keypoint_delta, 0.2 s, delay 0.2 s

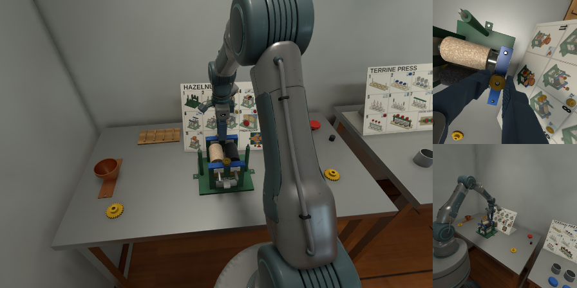R 8 559 687, 0 100 0, -8 0 100, 27. Base. Camera 713, -1 67 74, 100 2 0

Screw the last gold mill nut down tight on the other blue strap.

R504500499493500528508501472 B500500500
